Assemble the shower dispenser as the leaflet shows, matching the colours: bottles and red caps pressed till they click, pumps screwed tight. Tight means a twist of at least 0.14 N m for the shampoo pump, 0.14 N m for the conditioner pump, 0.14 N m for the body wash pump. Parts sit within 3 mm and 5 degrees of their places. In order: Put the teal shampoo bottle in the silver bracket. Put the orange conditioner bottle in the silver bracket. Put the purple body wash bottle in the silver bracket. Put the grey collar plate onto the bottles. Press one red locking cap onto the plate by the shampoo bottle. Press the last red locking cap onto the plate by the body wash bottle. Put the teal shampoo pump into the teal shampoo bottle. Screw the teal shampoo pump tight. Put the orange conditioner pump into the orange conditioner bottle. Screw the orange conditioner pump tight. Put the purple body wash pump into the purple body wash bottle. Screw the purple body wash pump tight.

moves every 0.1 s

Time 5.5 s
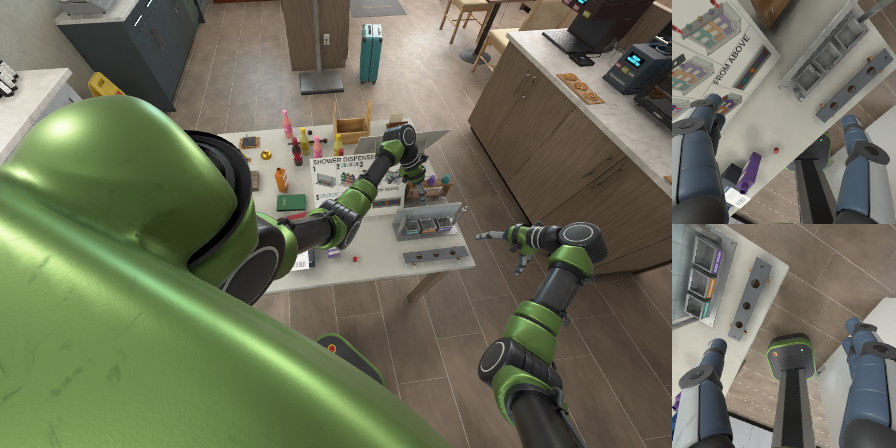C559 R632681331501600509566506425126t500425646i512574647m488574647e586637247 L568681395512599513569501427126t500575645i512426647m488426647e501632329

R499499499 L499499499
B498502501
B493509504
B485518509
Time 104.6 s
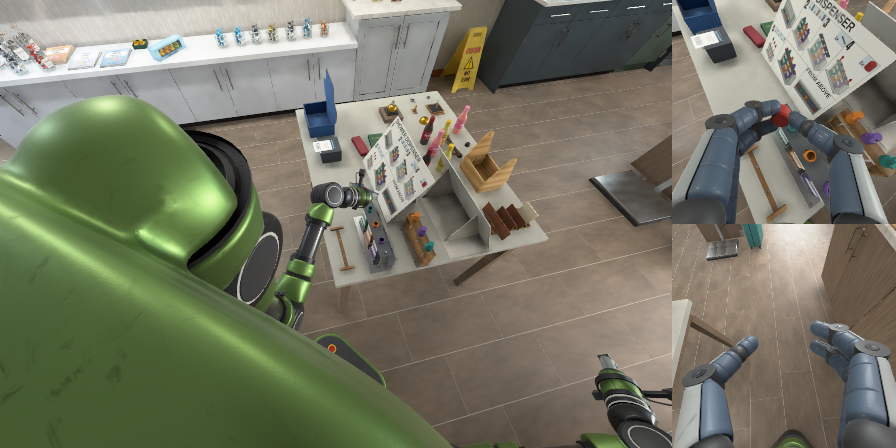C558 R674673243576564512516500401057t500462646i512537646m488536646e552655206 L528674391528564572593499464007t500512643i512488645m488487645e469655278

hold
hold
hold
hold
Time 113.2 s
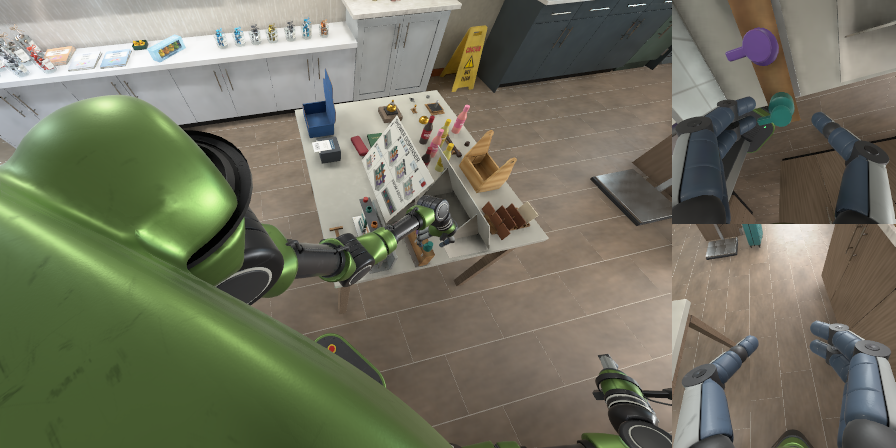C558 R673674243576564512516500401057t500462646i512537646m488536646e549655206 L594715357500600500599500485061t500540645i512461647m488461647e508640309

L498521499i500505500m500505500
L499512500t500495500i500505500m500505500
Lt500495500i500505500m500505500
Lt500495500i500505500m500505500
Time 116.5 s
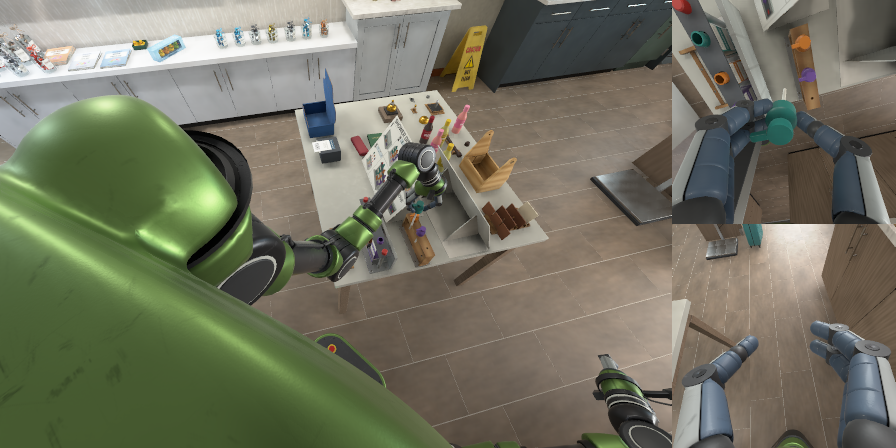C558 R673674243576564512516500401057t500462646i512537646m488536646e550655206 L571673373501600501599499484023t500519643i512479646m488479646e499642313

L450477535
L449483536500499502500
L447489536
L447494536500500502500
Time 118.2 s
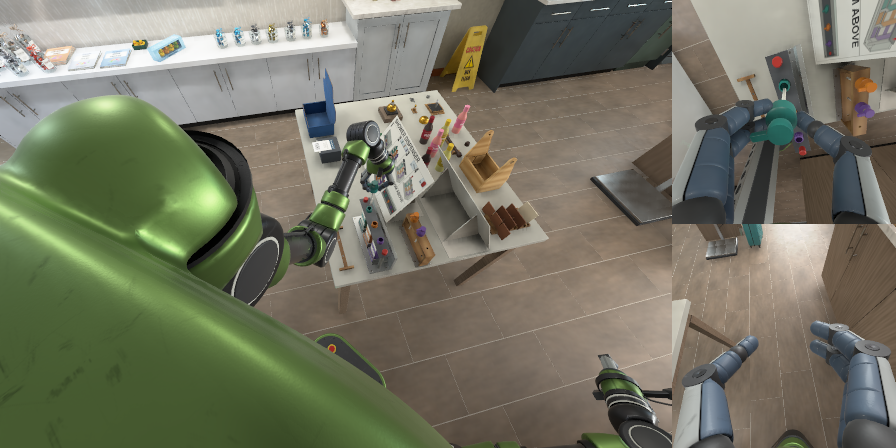C559 R673674243576564512516500401057t500462646i512537646m488536646e550655206 L537676395497600501599503485023t500520644i512480646m488480646e486642321

L499518498
L499531498i500515495m500515495
L499542498t500484494
L499549498m500514495
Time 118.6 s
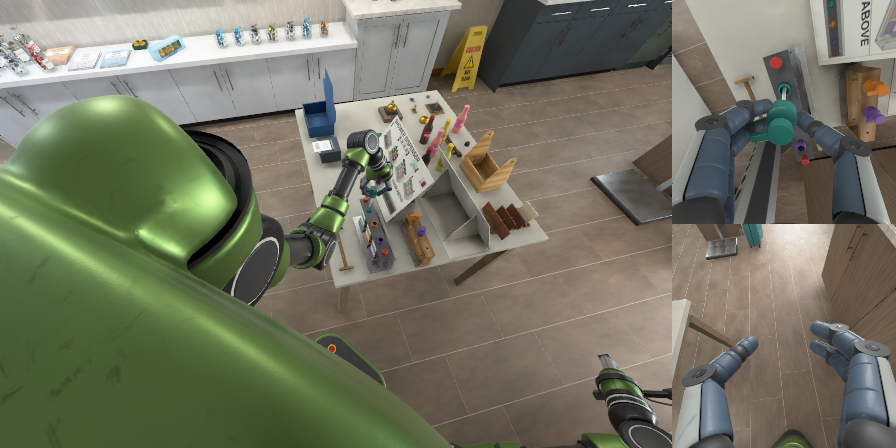C558 R673674243576564512516500401057t500462646i512537646m488536646e550655206 L537685395496600502599504484023t500520644i512480646m488480646e486644319

L499550499
L499543499
L499535499
L499524499
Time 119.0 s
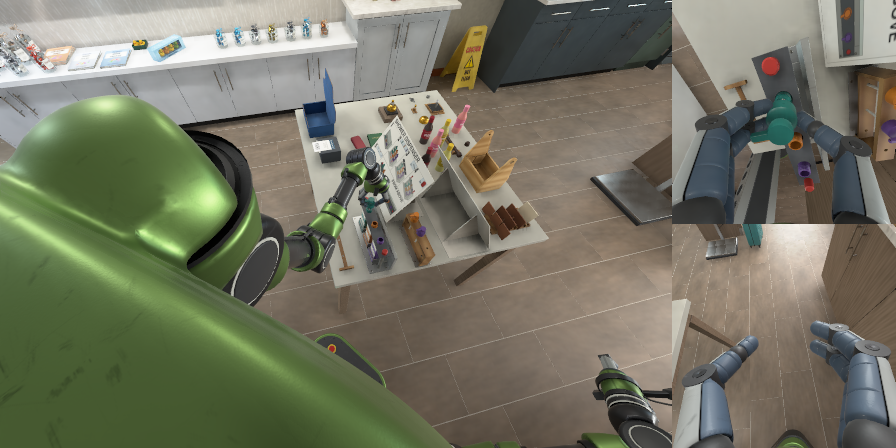C559 R673674243576564512516500401057t500462646i512537646m488536646e550655206 L537701395496600502599504484023t500520644i512480645m488480646e485644318

L499517499
L499513499
L499511499
L499507499
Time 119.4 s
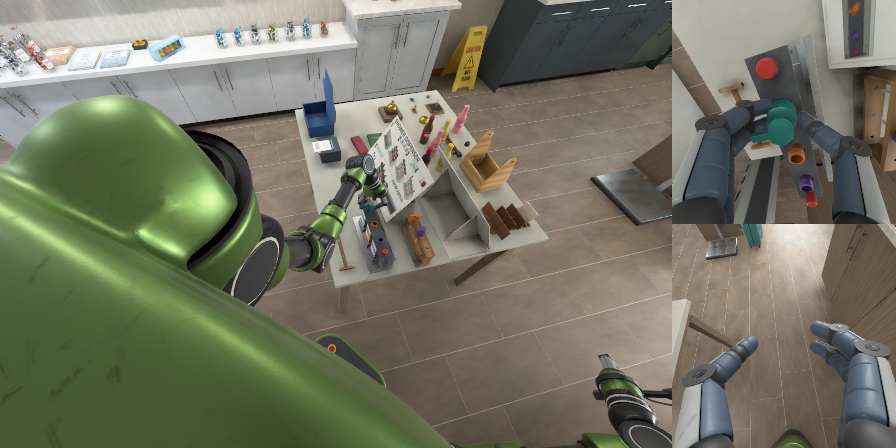C558 R673674243576564512516500401057t500462646i512537646m488536646e550655206 L537707395496600502599504484023t500520644i512480646m488480646e485644318

L499502499500504500500
L499502498500522500500
L499502498500542500500
L499502499500557500500
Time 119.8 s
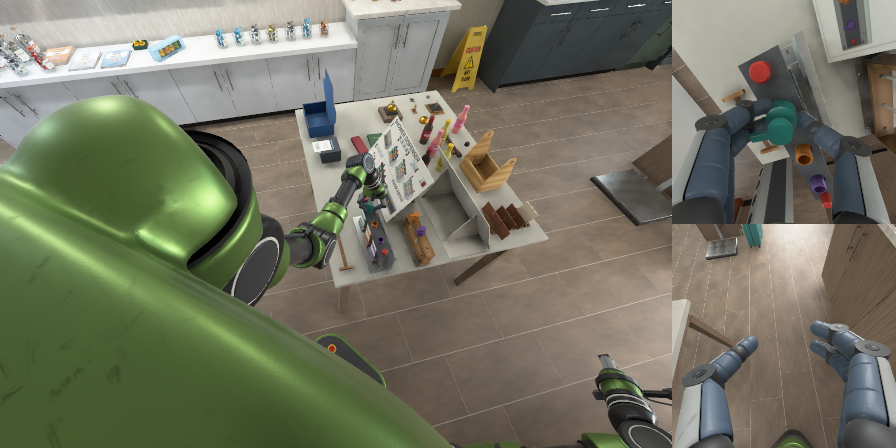C558 R673674243576564512516500401057t500462646i512537646m488536646e550655206 L537707395496600503593505464023t500520644i512480646m488480646e486642322

L499502499500562500500
L499501499500564500500
L499501499499564500500
L499501500499564501500
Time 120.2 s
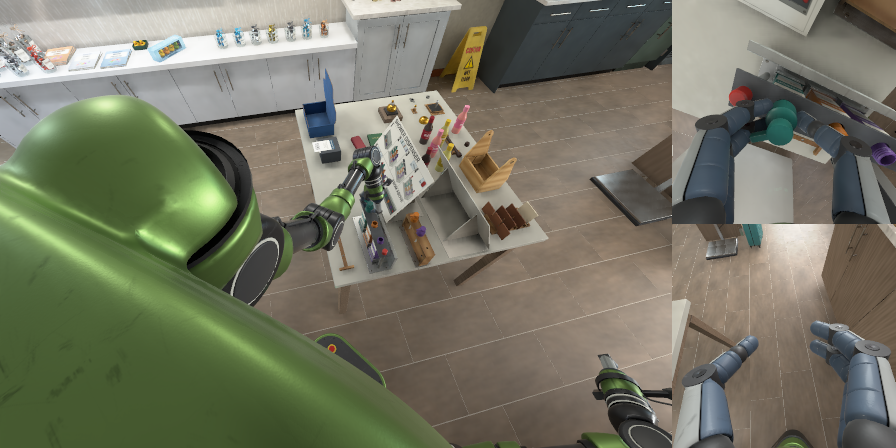C558 R673674243576564512516500401057t500462646i512537646m488536646e550655206 L537708395500600506543505410023t500520644i512480646m488480646e492635332

L499502501499564501500
L500503501500556501500
L500503501500536500500
Lt500482493m500514495
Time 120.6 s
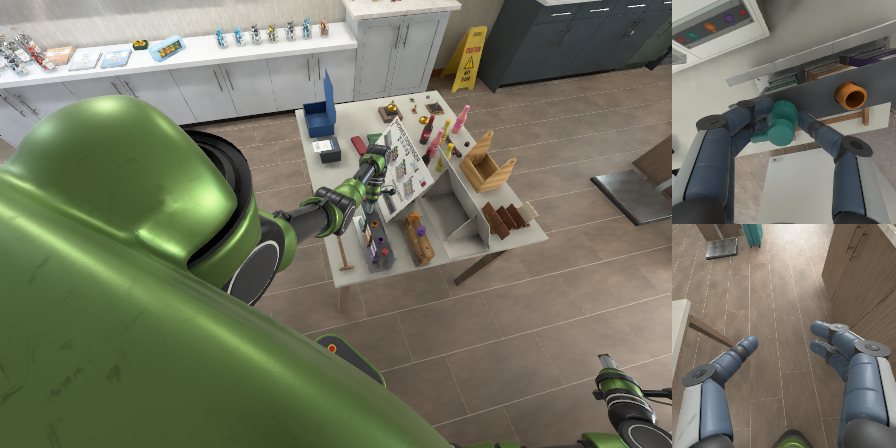C558 R673674243576564512516500401057t500462646i512537646m488536646e550655207 L536708395503600504479505402023t500520644i512481645m488480645e499628337

hold
hold
hold
L501502501498500502500t500490497i500508498m500508498
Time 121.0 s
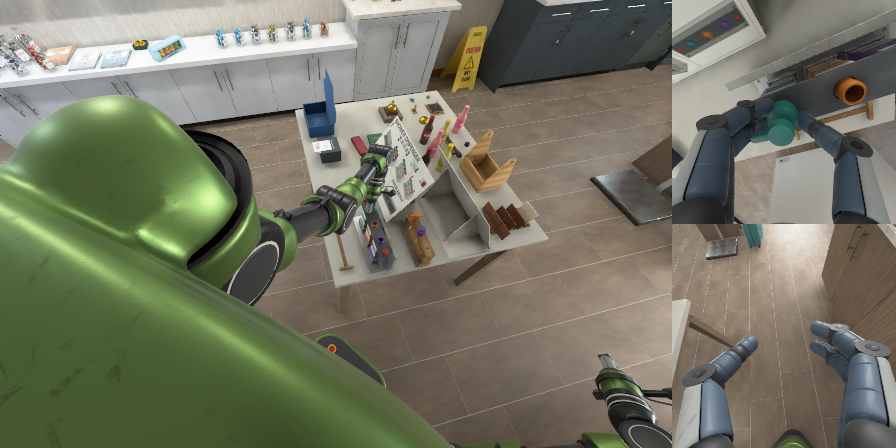C558 R673674243576564512516500401057t500462646i512537646m488536646e550655207 L536708395503600504475505403023t500520643i512481645m488480645e499627338

L500502500496500503500t500499500i500500501m500500501
L500502500496500503500t500501500i500498500m500498500
L500502500498497502500t500502500i500497500m500497500
L500501500500479501500t500503500i500496500m500496500
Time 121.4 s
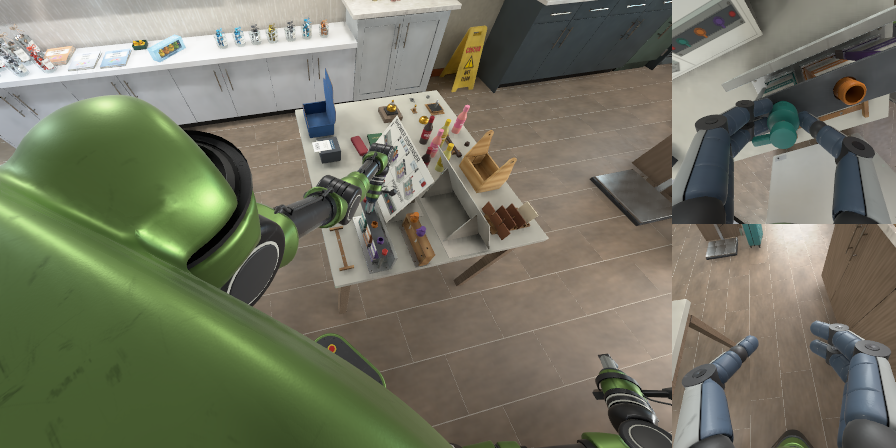C558 R673674243576564512516500401057t500462646i512537646m488536646e550655206 L536708395499600500476500403028t500523644i512479646m488478646e501622341

L500499499500459500500t500506500i500493500m500493500
L499498498500444499500t500507501i500493501m500493501
L498498498500439499500t500507501m500493501
L498499499500438499500t500503501i500496501m500494501
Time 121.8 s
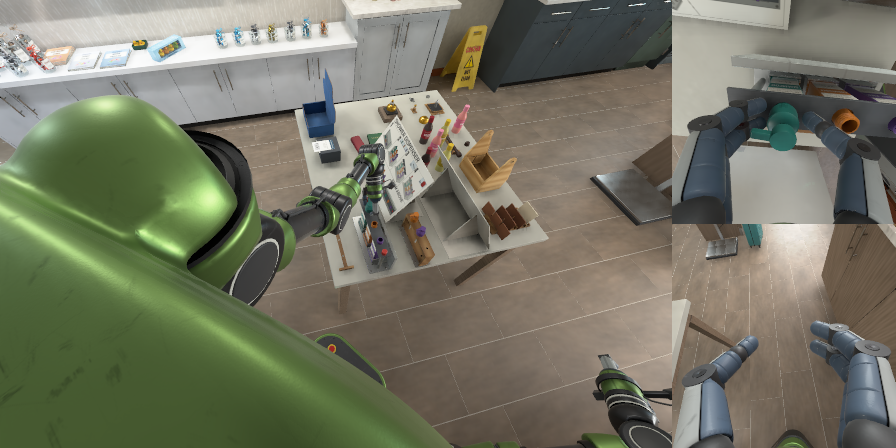C559 R673674243576564512516500401057t500462646i512537646m488536646e549655206 L536708395499600500532501405041t500530645i512472646m488472646e495630336

L499499499500438499500m500498500
L499500499500437499500
L499500499500437499500i500495501
L500499499500437499500i500498500
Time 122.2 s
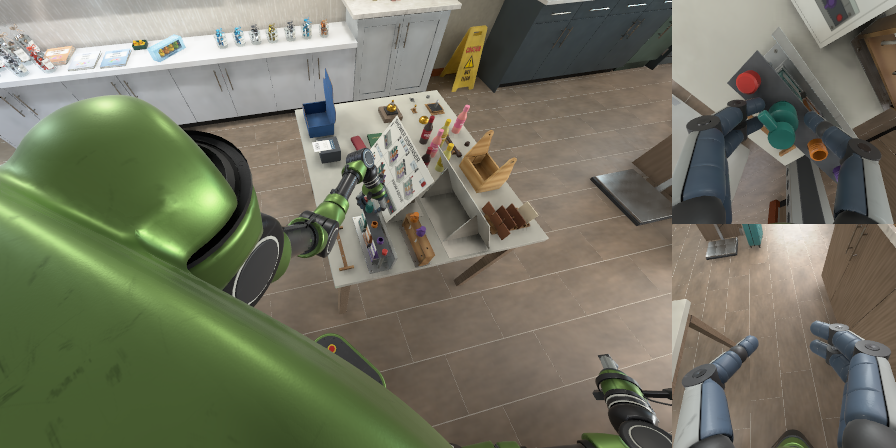C559 R673674243576564512516500401057t500462646i512537646m488536646e550655206 L536708395499600500588501453044t500531645i512470647m488470646e487640325

L499499499500437499500
L500499499501437499500
L500499500501438500500
L500499500501438500500
